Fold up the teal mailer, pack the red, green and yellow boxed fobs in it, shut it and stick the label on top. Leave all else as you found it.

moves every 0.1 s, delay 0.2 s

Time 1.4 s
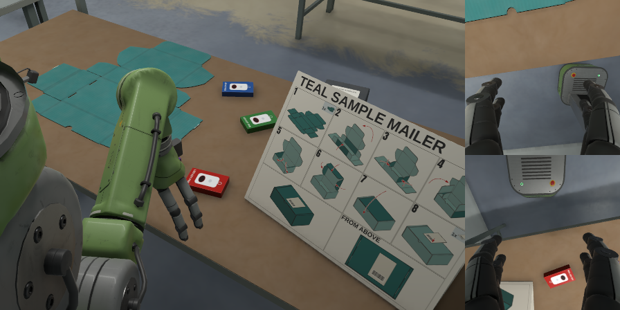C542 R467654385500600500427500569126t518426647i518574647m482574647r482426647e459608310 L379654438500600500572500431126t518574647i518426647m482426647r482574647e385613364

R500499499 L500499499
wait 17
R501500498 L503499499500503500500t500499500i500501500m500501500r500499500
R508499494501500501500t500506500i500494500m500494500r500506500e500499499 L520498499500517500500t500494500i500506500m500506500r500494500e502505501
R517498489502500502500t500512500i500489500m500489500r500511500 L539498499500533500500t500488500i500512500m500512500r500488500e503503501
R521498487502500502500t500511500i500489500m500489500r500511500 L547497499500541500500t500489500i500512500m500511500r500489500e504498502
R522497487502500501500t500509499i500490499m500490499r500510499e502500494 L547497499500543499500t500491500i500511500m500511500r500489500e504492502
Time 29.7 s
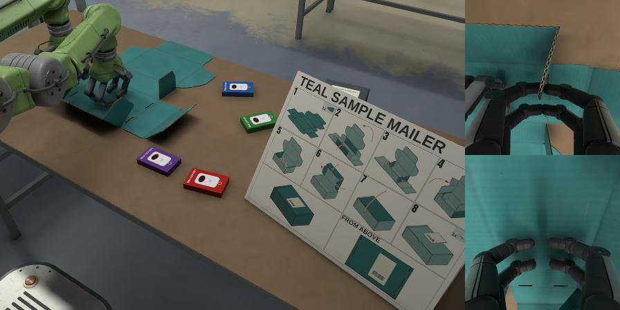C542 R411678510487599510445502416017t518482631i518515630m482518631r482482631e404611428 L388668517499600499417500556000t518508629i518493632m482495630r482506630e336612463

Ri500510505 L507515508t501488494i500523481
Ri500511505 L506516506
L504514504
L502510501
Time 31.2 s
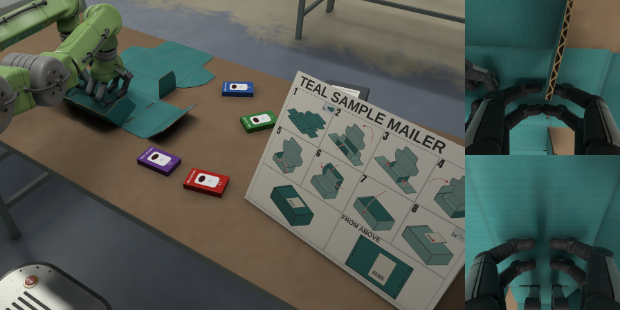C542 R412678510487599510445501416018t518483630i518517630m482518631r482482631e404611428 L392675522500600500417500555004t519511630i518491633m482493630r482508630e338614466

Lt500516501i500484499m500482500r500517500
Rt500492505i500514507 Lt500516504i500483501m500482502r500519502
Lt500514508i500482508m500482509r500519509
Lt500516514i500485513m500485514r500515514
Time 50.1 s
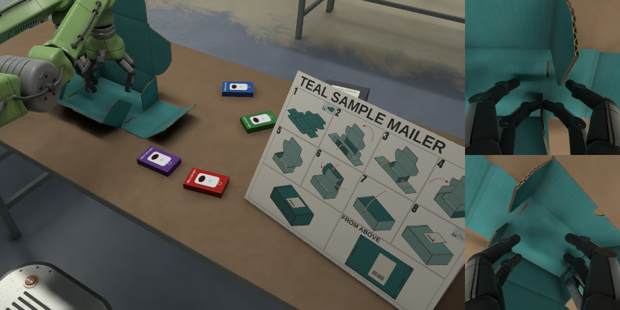C542 R421656496495600505400495502071t519457647i518544646m482544647r482456647e404607419 L390670521500600500417500556073t518544647i518456647m482493643r482507642e337611465

R519490484496534497500
R521497480496530498500
R519510477498518499500
R516522477
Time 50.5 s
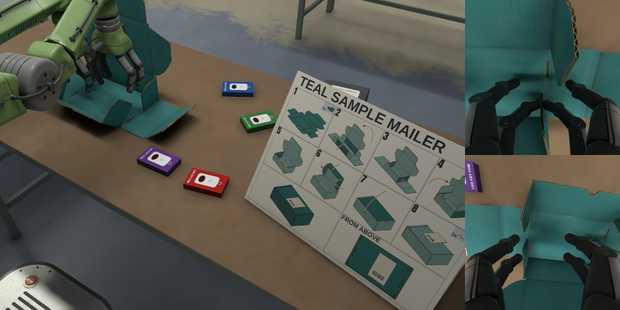C542 R429651489500600501414499550072t519456646i518544646m482544647r482456647e406606417 L390670521500600500417500556073t518544647i518456647m482493643r482507642e337612465

R508528483
R501525492
R499516497
R499507499
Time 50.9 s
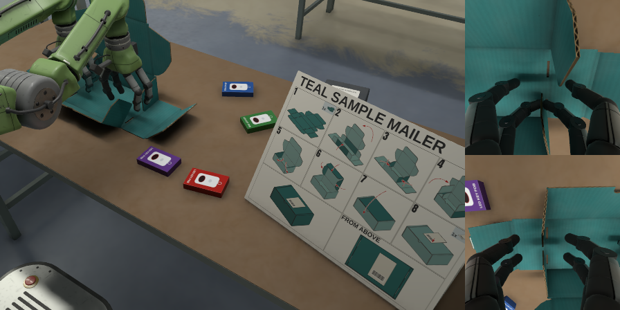C542 R433661482500600500416500555072t519456646i518544646m482544647r482456647e405612411 L390670521500600500417500556073t518544647i518456647m482493643r482507642e337612465

hold
R499500499
hold
hold
Rt500510500i500490500
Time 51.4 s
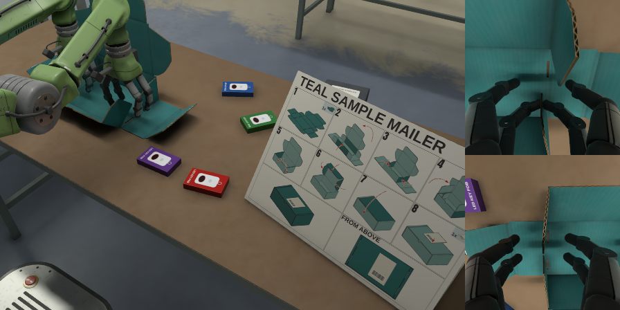C542 R433663482500600500416500555072t519456646i518544646m482544647r482456647e405613411 L390670521500600500417500556073t518544647i518456647m482493643r482507642e337612465

Rt500514502i500492502
Rt500519499i500487499
Rt500519498i500487498
Rt500519497i500487498
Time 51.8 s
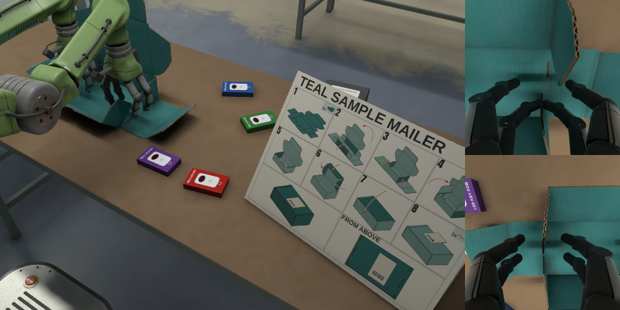C542 R433663482500600500416500555049t519470647i518535647m482544647r482456647e405613411 L390670521500600500417500556073t518544647i518456647m482493643r482507642e337612465

Rt500517497i500487497
Rt500516496i500488497
Rt500516495i500488497
Rt500513495i500490497
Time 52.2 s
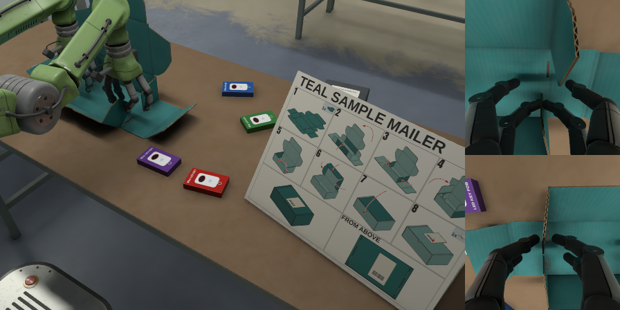C542 R433663482500600500416500555009t519493643i518519643m482544647r482456647e405613411 L390670521500600500417500556073t518544647i518456647m482493643r482507642e337612465

Rt500509496i500490497
Rt500511495i500489496
Rt499513494
Rt499514494
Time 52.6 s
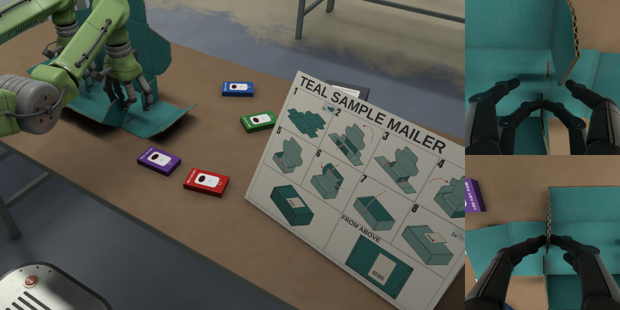C542 R433663482500600500416500555000t519501641i518516643m482544647r482456647e405613411 L390670521500600500417500556073t518544647i518456647m482493643r482507642e337612465

Rt499515493
Rt500514492
Rt501512490
hold
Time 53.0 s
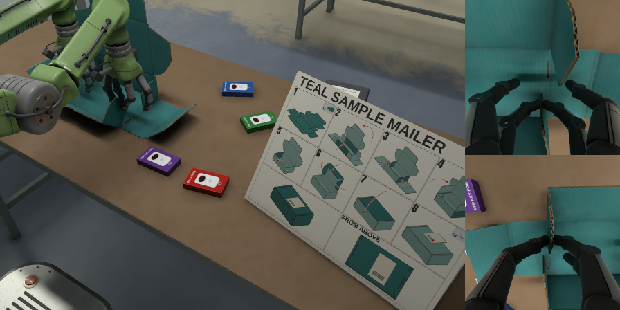C542 R432663482500600500416500555000t518506642i518519644m482544647r482456647e405613411 L390670521500600500417500556073t518544647i518456647m482493643r482507642e337612465

R500501501
R501503505500501500500
R502505508
R502507510
R503508510
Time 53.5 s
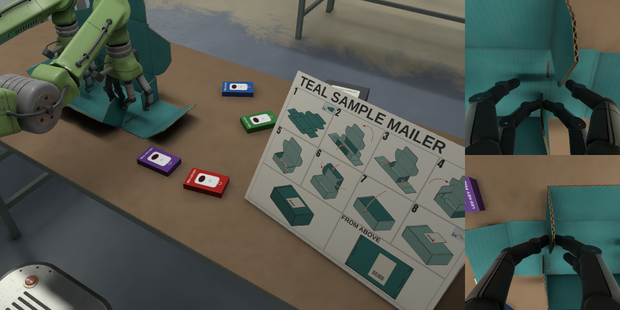C542 R433664484500600500417500555000t519506640i518519643m482544647r482456647e406613413 L390670521500600500417500556073t518544647i518456647m482493643r482507642e337612465

R503509509
R503509508
R503510507
R503510506
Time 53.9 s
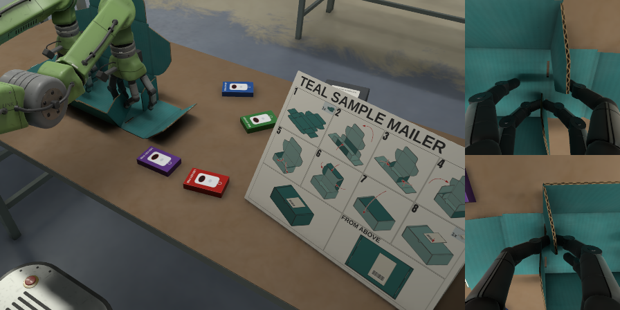C542 R434667488499600500417500555000t519507639i518520644m482544647r482456647e407614417 L390670521500600500417500556073t518544647i518456647m482493643r482507642e337612465

R503508505
R502505503
hold
R500501500
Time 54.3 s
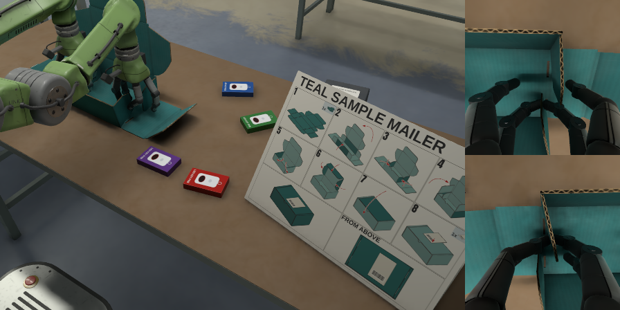C542 R435670490499600500417500555000t519507639i518520644m482544647r482456647e408614419 L390670521500600500417500556073t518544647i518456647m482493643r482507642e337612465

hold
hold
R500502500
R500503501
hold
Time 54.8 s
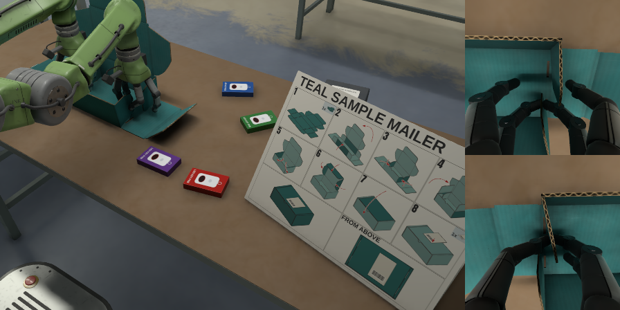C542 R436671491499600500417500555000t519507639i518520644m482544647r482456647e408615419 L390670521500600500417500556073t518544647i518456647m482493643r482507642e337612465

hold
hold
Lt500483500i500512500
Lt500486502i500508502
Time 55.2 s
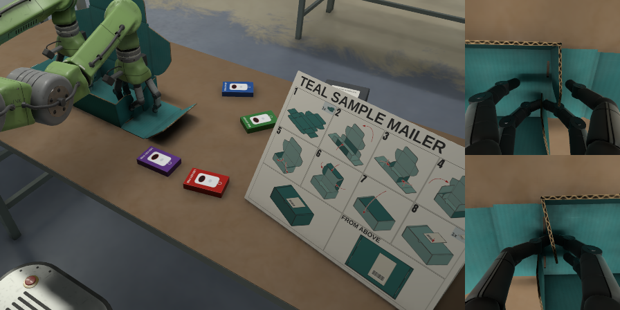C542 R436671491499600500417500555000t519507639i518520644m482544647r482456647e408615419 L390670521500600500417500556073t518544647i518456647m482493643r482507642e337612465

Lt500481498i500513499
Lt500481497i500513498
Lt500481496i500513498
Lt500484496i500513497
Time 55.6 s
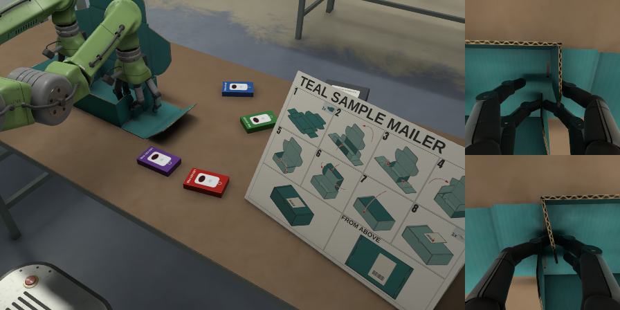C542 R436671491499600500417500555000t519507639i518520644m482544647r482456647e408615419 L390670521500600500417500556036t518521646i518470646m482493643r482507642e337612465

Lt500484496i500513497
Lt500485495i500513496
hold
hold
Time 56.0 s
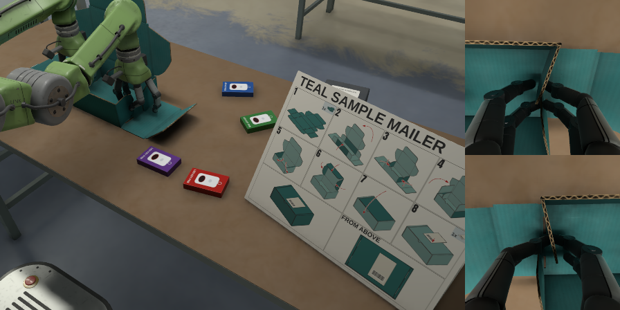C542 R436671491499600500417500555000t519507639i518520644m482544647r482456647e408615419 L390670521500600500417500556001t518501641i518484643m482493643r482507642e337612465

Lt500489495i500512495
Lt500486492i500511496
Lt500486492i500512495
hold
Li500514494
hold
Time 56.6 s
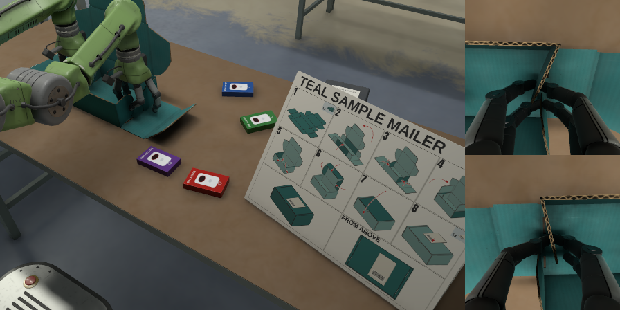C542 R436671491499600500417500555000t519507639i518520644m482544647r482456647e408615419 L390670521500600500417500556000t518498641i518484644m482493643r482507642e337612465

Lt501489493
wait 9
Lt500488490i500509498
Lt500486489i500512495
Lt500487490
hold
Li500513495
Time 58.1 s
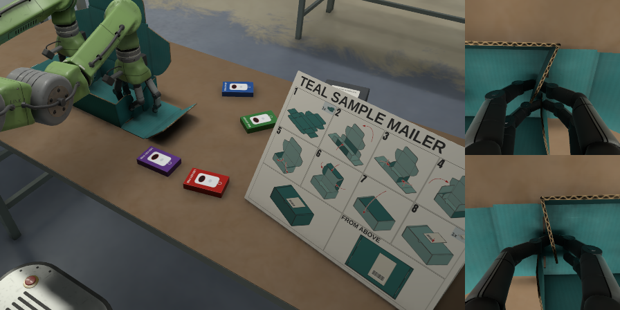C542 R436671491499600500417500555000t519507639i518520644m482544647r482456647e408615419 L390670521500600500417500556000t518497640i518483643m482493643r482507642e337612465

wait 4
Rt500482507i500508500
Rt500485505i500507499
Rt500485505
Rt500485503i500510501
